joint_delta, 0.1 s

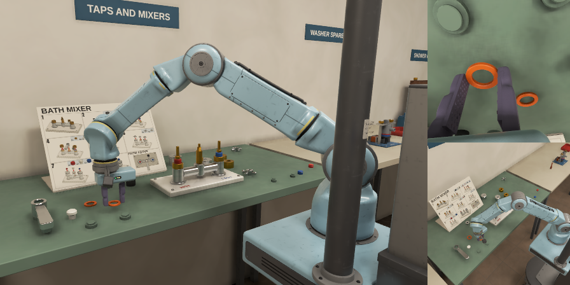R joints -40 53 7 77 -23 59 35, 505 433 36, 0 1 -100, 3 100 1, 35. Torso joints 531. Base. Camera -388 697 397, 80 -56 -21, -57 -82 1

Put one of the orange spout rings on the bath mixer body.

R530450503537499516469494 B500500500
